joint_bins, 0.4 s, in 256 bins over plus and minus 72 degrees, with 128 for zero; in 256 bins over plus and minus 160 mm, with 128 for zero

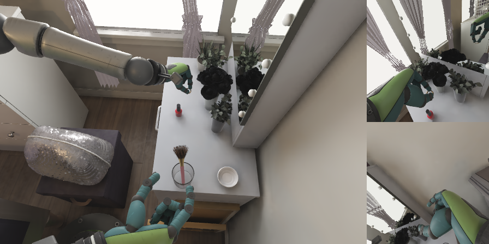R joints 126 37 -132 134 -163 77 21, 558 -104 429, 74 61 -27, 63 -77 -1, 34, tips 15 13 124, 15 80 125, 6 44 74, -10 40 66, -21 39 59. L joints 97 28 -117 69 54 -44 102, 781 198 244, 29 -24 -93, -85 -50 -14, 0, tips 15 -39 124, 16 -58 126, 6 -44 67, -10 -42 60, -22 -40 54. Camera 526 -188 824, 26 42 -87, 86 -51 2

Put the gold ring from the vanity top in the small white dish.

128 128 128 128 128 128 128 89 128 128 128 128 128 128 128 128 128 128 128 128 128 128 128 123 110 128 124 115 131 135 0 128 128 128 128 128 128 128 128 128 128 128 128 128 128 128
